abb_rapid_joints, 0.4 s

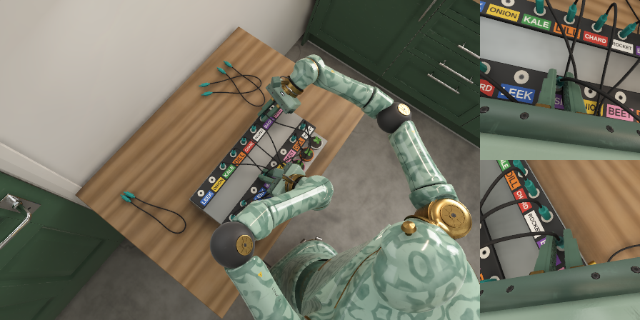R joints 95 33 -75 62 -88 86 -86, 654 -135 103, 7 70 -71, 100 -9 1, 12. L joints 128 1 -111 113 -146 106 95, 495 -4 103, 69 16 -71, 24 -97 2, 13. Torso joints 225. Base. Camera 364 261 1030, 22 -24 -95, -63 -78 5
T_ROB_R: MoveAbsJ [95.3,33.1,-74.9,62.3,-88.1,86.1,-86.1], vmax, fine, tool0;
T_ROB_R: g_MoveTo 12.4;
T_ROB_L: MoveAbsJ [127.6,1.3,-110.9,113.4,-145.9,106.1,94.8], vmax, fine, tool0;
T_ROB_L: g_MoveTo 12.5;
Set_torso [224.7];
Set_base [0.0,0.0,0.0];

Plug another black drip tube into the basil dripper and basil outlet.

T_ROB_R: MoveAbsJ [95.8,33.0,-75.2,62.3,-88.2,87.2,-86.3], vmax, fine, tool0;
T_ROB_R: g_MoveTo 0.4;
T_ROB_L: MoveAbsJ [127.7,1.7,-110.5,113.8,-145.2,106.1,94.7], vmax, fine, tool0;
T_ROB_L: g_MoveTo 0.2;
Set_torso [221.9];
